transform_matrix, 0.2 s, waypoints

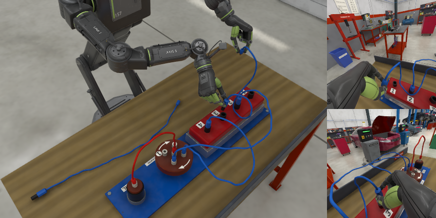R 686 4 197, 62 30 -73, 48 -88 4, 5, tips 15 32 124, 16 60 125, 6 45 62, -10 43 56, -22 41 51. L 593 195 289, 39 -27 -88, -71 -70 -10, 3, tips 16 -34 124, 16 -59 125, 6 -45 63, -10 -43 55, -22 -42 50. Base. Camera 1080 -660 1004, -49 44 -76, 67 75 0
right matrix: 0.628 0.477 0.615 0.686 0.371 -0.878 0.302 0.004 0.684 0.039 -0.728 0.197; gripper: 0.005; thumb: 0.015 0.032 0.124; index: 0.016 0.060 0.125; middle: 0.006 0.045 0.062; ring: -0.010 0.043 0.056; little: -0.022 0.041 0.051
left matrix: 0.585 -0.709 0.394 0.593 -0.661 -0.699 -0.274 0.195 0.470 -0.100 -0.877 0.289; gripper: 0.003; thumb: 0.016 -0.034 0.124; index: 0.016 -0.059 0.125; middle: 0.006 -0.045 0.063; ring: -0.010 -0.043 0.055; little: -0.022 -0.042 0.050
base: 0.000 0.000 0.000

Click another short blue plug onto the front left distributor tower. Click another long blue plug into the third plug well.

right matrix: 0.619 0.468 0.630 0.689 0.352 -0.883 0.311 0.007 0.702 0.029 -0.711 0.182; gripper: 0.000; thumb: 0.019 0.061 0.112; index: 0.021 0.032 0.111; middle: 0.006 0.045 0.063; little: -0.021 0.041 0.051
left matrix: 0.591 -0.698 0.404 0.597 -0.649 -0.709 -0.277 0.191 0.480 -0.099 -0.872 0.294; gripper: 0.000; thumb: 0.017 -0.047 0.120; index: 0.018 -0.047 0.120; ring: -0.011 -0.044 0.055
